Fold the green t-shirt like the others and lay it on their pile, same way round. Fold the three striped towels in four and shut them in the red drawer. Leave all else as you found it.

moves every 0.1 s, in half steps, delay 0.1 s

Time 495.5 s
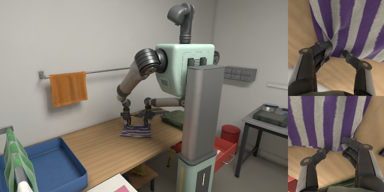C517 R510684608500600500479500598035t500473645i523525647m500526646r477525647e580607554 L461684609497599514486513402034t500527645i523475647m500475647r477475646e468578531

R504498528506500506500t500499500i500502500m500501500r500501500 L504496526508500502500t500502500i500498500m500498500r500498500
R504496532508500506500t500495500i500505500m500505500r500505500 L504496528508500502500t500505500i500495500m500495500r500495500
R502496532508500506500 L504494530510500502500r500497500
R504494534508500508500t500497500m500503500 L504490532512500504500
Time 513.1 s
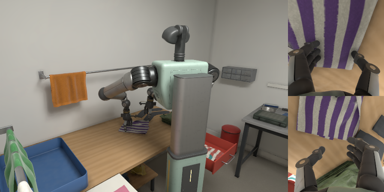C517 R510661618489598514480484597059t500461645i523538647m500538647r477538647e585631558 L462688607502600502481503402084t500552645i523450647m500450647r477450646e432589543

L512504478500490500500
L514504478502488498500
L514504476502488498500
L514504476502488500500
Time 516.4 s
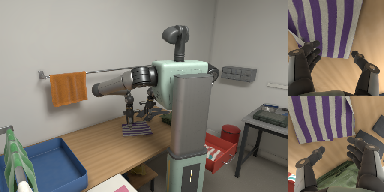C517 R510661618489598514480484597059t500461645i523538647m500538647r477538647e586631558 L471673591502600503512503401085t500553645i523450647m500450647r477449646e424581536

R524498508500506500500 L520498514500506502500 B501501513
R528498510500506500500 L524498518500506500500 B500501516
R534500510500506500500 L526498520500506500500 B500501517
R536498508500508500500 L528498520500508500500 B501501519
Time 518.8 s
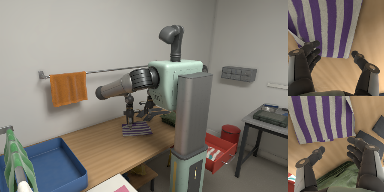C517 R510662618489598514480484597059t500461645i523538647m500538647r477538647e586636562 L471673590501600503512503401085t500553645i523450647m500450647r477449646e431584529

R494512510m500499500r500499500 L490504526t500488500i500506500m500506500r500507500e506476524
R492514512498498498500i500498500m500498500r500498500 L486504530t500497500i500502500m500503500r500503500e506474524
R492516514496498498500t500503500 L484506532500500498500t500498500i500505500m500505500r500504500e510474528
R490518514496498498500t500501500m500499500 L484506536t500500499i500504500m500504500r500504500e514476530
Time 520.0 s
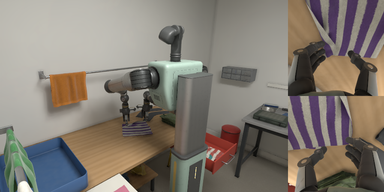C517 R503675628493600505475494597050t500466645i523533646m500534646r477533647e575634566 L459678616504600504513503401060t500541645i523464647m500464647r477464646e443577546

R492516512498498500500t500502500i500499500r500499500 L484504534t500495500i500505500m500505500r500505500
R494514510498498498500t500499500i500499500m500499500r500499500 L486504530500498500500t500495500i500505500m500505500r500505500
R494512510498498498500t500499500 L488504526t500495500
R494510508498498500500 L492502520502500500500t500495500
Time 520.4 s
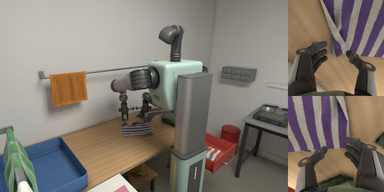C517 R501679632494600503474496596046t500468645i523532646m500532646r477531647e571632568 L456679624504600504514503401049t500536645i523469647m500469647r477469647e453577553

L496500510t500498500
R500500498 Lt500493499i500504499m500504499r500504499
Lt500499500i500501500m500501500r500501500
Lt500497500i500501500m500501500r500501500
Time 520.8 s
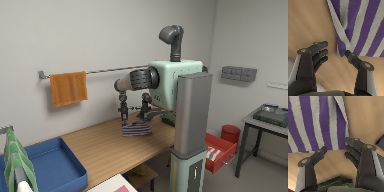C517 R501680632494600502473496596046t500468645i523531646m500532646r477531647e570631569 L455680626504600504513504401042t500531645i523472646m500472646r477472646e459577556

Lt500500501i500499500m500499500r500498500
Lm500499500r500499500
R502498500 L502496494
R500498500 L502496492
R500498500 L500498492t500500499
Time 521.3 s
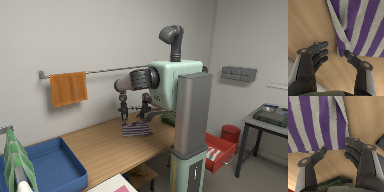C517 R501680633494600502473496596046t500468645i523531646m500532646r477531647e570631569 L455680626504600504513504401042t500531645i523471646m500471647r477471646e458577556

hold
hold
hold
R502506496 L502504496498500500500
R502512496500502498500 L502512494496500500500
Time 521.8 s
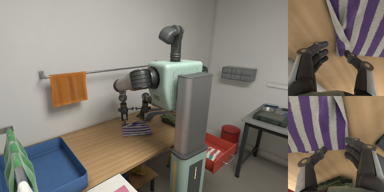C517 R501680633494600502473496596046t500468645i523531646m500532646r477531647e569631569 L455680626504600504513504401042t500531645i523471646m500471647r477471646e457577555

R502518496 L504522492494500500500e570514525
R502520494500502500500 L504518496e580518525
R502522492500504500500 L502510508500500502500e558516515
R502522494502504498500 L502514498498500502500e522508506
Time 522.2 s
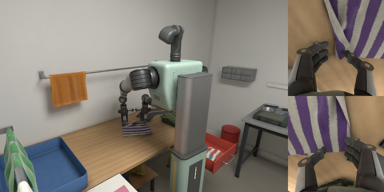C517 R501684632495600502474497597046t500468645i523531646m500532646r477531647e570631569 L455684626505600501514500401042t500531645i523471646m500471647r477471646e470580560

R502518494 L500516486494500500500e514512500
R500514494 L500512488496500500500e520518500
L502506494
Rr500501500
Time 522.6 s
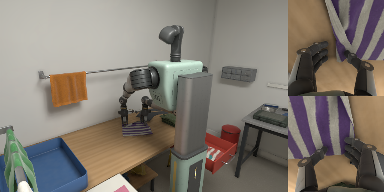C517 R501688631496600503476496597046t500468645i523531646m500532646r477530646e571632569 L455688626504600498513498401042t500531645i523471646m500471647r477472646e475583560

Lr500499501
Rt500499501
Rt500501501i500498500m500499500r500499500 L502502492498500500500t500499500i500501500m500501500r500500501
R502506496t500502500i500499500 L502502490t500498500
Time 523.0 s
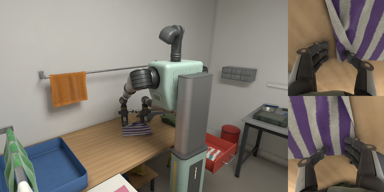C517 R501688631496600503476496597046t500468644i523531646m500532646r477531646e570632569 L455688626504600499513498401042t500531645i523471646m500471646r477473646e476583560

R502506494t500509498i500495499m500495499r500495499 L504502488t500494499i500503499m500503499r500502500e486492498
R502506494t500517495i500491498m500491498r500490498 Lt500486497i500507499m500507499r500506499
R502504494t500525491i500486497m500486497r500486497 L504502486t500484495i500509498m500509498r500509498
R502504492t500524491i500487497m500487497r500486497 Lt500479492i500512497m500512497r500513497
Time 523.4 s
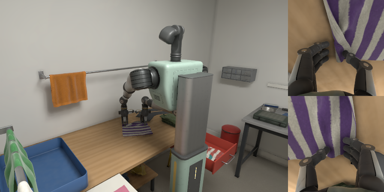C517 R501688631496600503476496597030t500478642i523525645m500526645r477526645e571632568 L455688626503600498513498401030t500523643i523476646m500476646r477474645e474582560

R502502492t500516495i500489498m500489499r500489499 L502498486t500485495i500510498m500510498r500511498
R504500492t500505500i500494500m500494500 L502498488t500496500i500505500m500505500r500505500
R504498492t500499503i500498501m500498501r500497501 L502496488t500504504i500501502m500501502r500501502
Rt500494505i500502502m500501502r500501502 Lt500507505
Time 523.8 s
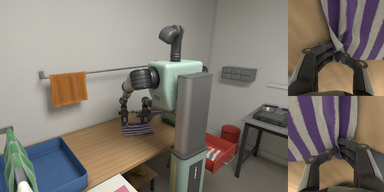C517 R501689629496600503476496597001t500495637i523513643m500514644r477513643e571632567 L455688624503600498513497401006t500509639i523485644m500485644r477485644e472581560

R502500494t500489506i500504502m500504502r500504503 L502496490
R502500494t500486506i500506502m500505502r500506503 L502498490r500500501
R502500494t500490505i500503502m500503502r500504503 L502498490
R502502494r500504502 L502498490
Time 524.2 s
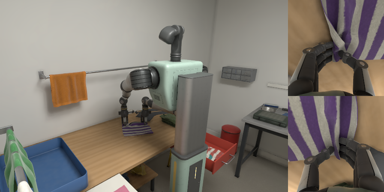C517 R501688628496600503476496597014t500485643i523517646m500517646r477515645e572633567 L455688623503600498513497401013t500515643i523485646m500485646r477484645e469579560

R502504494t500498502r500502502 L502500490t500499500i500501500m500501500r500502500
R502504494t500500501i500499500m500499500r500501501 L502500490t500495498i500504499m500503499r500504499
R502504492t500506498i500495498m500495498r500497499 L502500490t500490496i500506498m500506498r500507498
Rt500512495i500492497m500492497r500492498 L502498490t500485493i500509497m500509497r500509497
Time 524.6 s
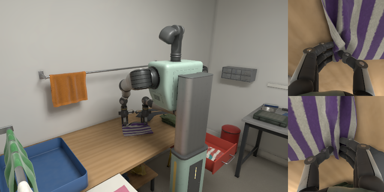C517 R502688628496600503476496597015t500485644i523518647m500518647r477517646e572633566 L455688623503600498513497401009t500513642i523486645m500486645r477486645e467578559

R502504492t500515493i500491497m500491497r500491497 Lm500508498
Rt500511495 Lt500493497i500505499r500505499
Rt500505499r500497500 Lt500496499i500502500m500505499r500501501
R502500498t500501500i500499500m500497500 Lt500499501i500499501m500504499r500499502
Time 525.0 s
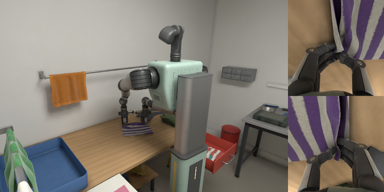C517 R502688627496600503476496597000t500495640i523509644m500512645r477509643e573633566 L455688622504600498514497401000t500506640i523494643m500488645r477494643e465578559

Rt500499501i500501501m500498500r500501501 Lt500501502i500498502m500503500r500498502
Rt500498502i500502502m500499501r500502502 L502498494t500503503i500497502r500497502
Rt500496502i500502502 Lt500504502m500502500
Rt500496502i500502501m500500501r500503502 Lt500504502
Rt500497502 Lm500501500
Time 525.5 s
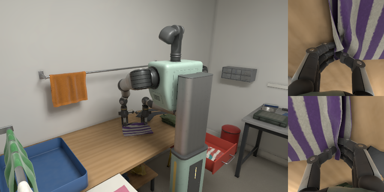C517 R502688627496600503476496597001t500493642i523511645m500511645r477509644e573633566 L455688622504600498513497401001t500508642i523491645m500489646r477491645e465578559

Rt500497502 Lt500503502i500499501
Rm500501501 Lr500498501
Ri500501501
Lt500502501
Rt500497501
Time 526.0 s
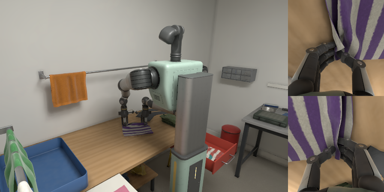C517 R502688627496600503476496597003t500491643i523512646m500511646r477509645e573633566 L455688622504600498513497401003t500511644i523490646m500490646r477491646e465578559

hold
Lt500502501m500500501
hold
Rt500505498i500496498m500497499r500499500 Lt500495498i500504499m500504499r500502499
Rt500514493i500491496m500492497r500494498 Lt500486493i500509496m500509496r500508497
Rt500523487i500486494m500487494r500489495 Lt500477487i500514494m500514494r500513495
Rt500522487i500488495m500487494r500489495 Lt500477487m500514494r500512495
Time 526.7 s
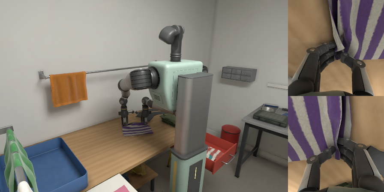C517 R502688627496600503476496597000t500493642i523509645m500510646r477508645e573633566 L455688622504600498513497401000t500508643i523493645m500491646r477492645e465578559

R502496498r500492497 L502496492502500500500i500509496
R502486496m500484495 L502490488506500500500t500479487m500517493r500505498
R502478492500500502500m500483494 L500484484508500502500
R500474488500500504500t500518489i500496499r500498500 L502478480508500502500i500505498m500519492
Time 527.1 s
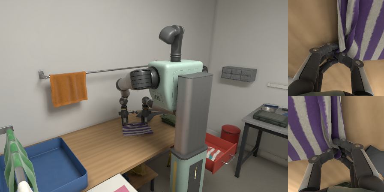C517 R502687627496600503476496597000t500497641i523501642m500514646r477498641e573633566 L456687621504600499513499401000t500504642i523501642m500488647r477504640e459576557

R502472484m500481493 L506474478508500502500
R504468480502500504500i500495498 L506472476508500502500m500520492
R506470478504500504500r500499500 L506472474506500500500i500505498
R506472474504500504500t500517489m500479492r500498499 L506472470506500500500
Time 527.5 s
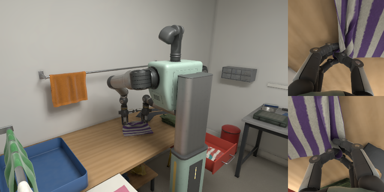C517 R502681623493600503476495597000t500500640i523500642m500515647r477496641e575634563 L456682617502600506513505401000t500503641i523501642m500488647r477505640e446570550

R506472472504500504500i500495498 L506472468506500502500t500481488
R508476470504500504500r500499500 L506474468506500502500
R508478470504500504500 L506476468506500500500t500481488i500505497
R508482468504500504500i500495498 L506478470504500500500
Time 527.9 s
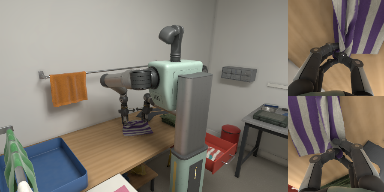C517 R503675618490599507476491597000t500500640i523500642m500515647r477495640e580635560 L457677610501599511513510401000t500503641i523501643m500487647r477505640e436565543

R508486472r500499500 L506480472504500502500r500501500
R508490476502500502500 L506484476
R506492482 L504488484502500500500
Ri500494497
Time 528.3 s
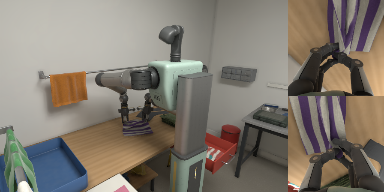C517 R504672612488599509477488596000t500500640i523500643m500515648r477495641e585636558 L458672604500599514513514402000t500502641i523502642m500487647r477506640e430562537

hold
hold
hold
L502498496
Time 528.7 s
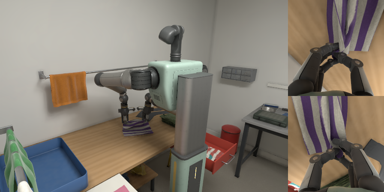C517 R504672611487599509477488596000t500500640i523500643m500515648r477495641e585637557 L458672604501599514514514402000t500502641i523502642m500487647r477506640e429562536

hold
L500498498
hold
hold
hold
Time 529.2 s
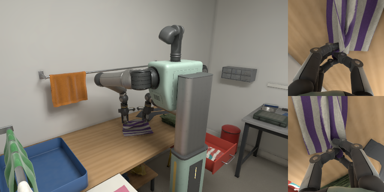C517 R504672611487599509477488596000t500500640i523500643m500515648r477495641e585637557 L458672604501599514514514402000t500502641i523502642m500487647r477506640e429562536

R502498498 L502496498
R504490492502500502500 L502488492502500500500
R506480484504500504500 L502478486504500502500
R506474480504500504500 L504470480506500502500
R506472476504500504500 L506466478506500502500
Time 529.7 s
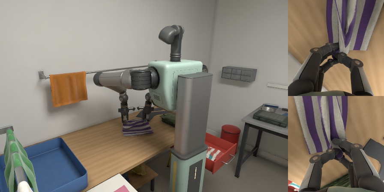C517 R504670609486598511477486596000t500500640i523500643m500515648r477495641e587637557 L458670602500599516514516402000t500502641i523502642m500487647r477506640e428561534

R506472474506500504500 L506466476506500502500
R508470470506500506500 L506466472506502502500
R510468468506500506500 L506464468508500502500
R510468464506500506500 L506462464508500502500
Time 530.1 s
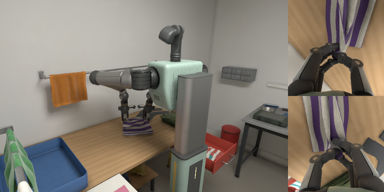C517 R505664604483597515478481596000t500500640i523500643m500515648r477494641e592637558 L459662597499598521513521403000t500502641i523502642m500487647r477506640e423557528

R508466462506500506500 L508460462508500502500e478476462
R509466460506500506500 L507462460508500502500e477478460
R509464456508500506500 L507462456508500502500e479478458
R509464454508498508500 L509462454510500502500
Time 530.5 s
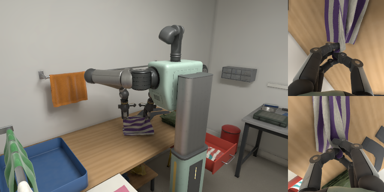C517 R506657595478596520479476595000t500500640i523500643m500515648r477494641e599636561 L460654589498596527513527405000t500502641i523501642m500487647r477506640e418553519

R511466452506500508500 L511464450510500502500
R511470448506500506500 L511468446508500502500
R511482448504500504500 L509478446508500502500
R511494446502500504500 L509490444506500502500
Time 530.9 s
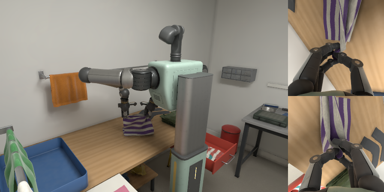C517 R508650585474593526480469593000t500500640i523500643m500515648r477494641e605634569 L462647579496594534513534407000t500502641i523501642m500487647r477506640e413550508

R513506442 L511504440
R513516440498498498500 L511514438498500500500
R511520446 L511520442496500498500e496508468
R509522452496500496500 L509522450494500498500e496510476
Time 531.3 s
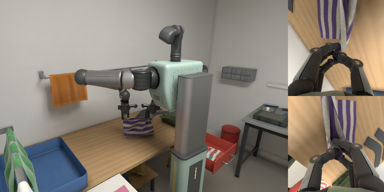C517 R510651572472592526480468593000t500500640i523500643m500515648r477494641e607632575 L464647566496593536512537408000t500502641i523501642m500487647r477506640e411552498

R509522458494500494500 L509520458494502500500e496510484
R508524462494500494500 L508522462492502500500
R508524468494500496500 L508524468492500498500
R508522474494500496500 L506524472494500498500
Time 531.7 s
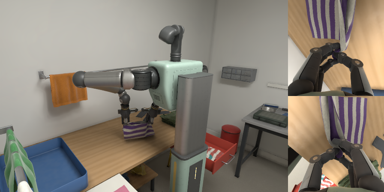C517 R511656563476594523479471594000t500500640i523500643m500515648r477494641e606632574 L465652556497595532512532406000t500502641i523501642m500487647r477506640e410554495

R506522478496500496500 L506520478494500498500
R506520480496500496500 L506516482
L504510490498500500500
hold
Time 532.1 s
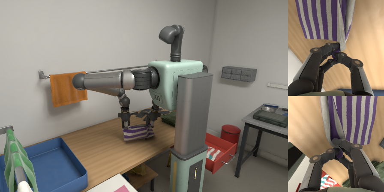C517 R512660558478596520479475595000t500500640i523500643m500515648r477494641e607633572 L466657551498596528513528405000t500502641i523501642m500487647r477506640e410556493

R502500500
hold
hold
hold
